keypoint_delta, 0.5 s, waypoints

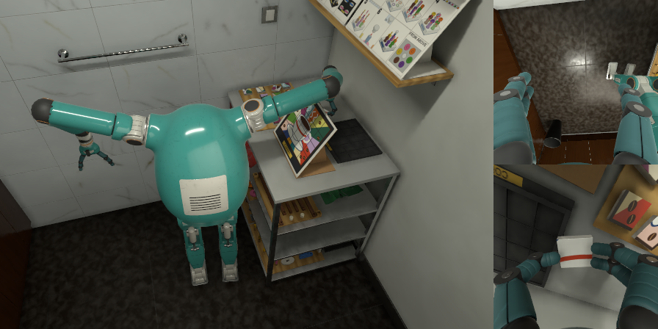R 420 1182 1519, 4 100 -4, -67 6 74, 41, tips 0 -30 130, 12 28 130, -12 28 130. L -732 1298 1236, 0 100 0, 99 0 15, 126, tips 0 75 145, 12 -74 147, -12 -74 147. Base. Camera 2109, 1 72 69, 100 -1 0

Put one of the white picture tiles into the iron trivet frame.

R576503385474499494522499490t500510496i500492497m500492497 L500500500 B500500500
